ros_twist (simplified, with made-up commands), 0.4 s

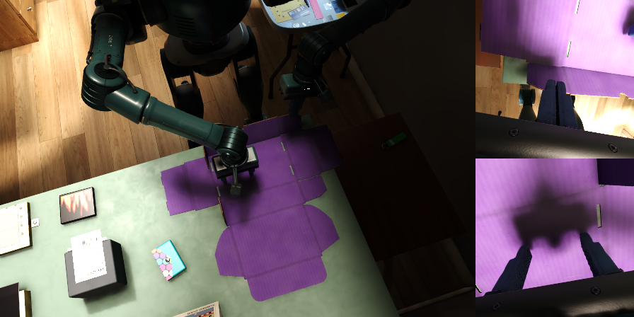R 510 -42 332, -1 0 -100, -1 -100 0, 66. L 400 156 397, 18 -23 -96, -5 -97 22, 1. Base. Camera 854 -88 1259, -39 6 -92, 28 96 -6

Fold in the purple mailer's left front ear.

right_twist: {linear: {x: -0.005, y: -0.001, z: -0.047}, angular: {x: -0.01, y: 0.00, z: 0.00}}
right_gripper: {position: 0.066}
left_twist: {linear: {x: -0.036, y: 0.027, z: -0.140}, angular: {x: -0.09, y: -0.04, z: 0.00}}
left_gripper: {position: 0.001}
cmd_vel: {linear: {x: 0.000, y: 0.000}, angular: {z: 0.000}}
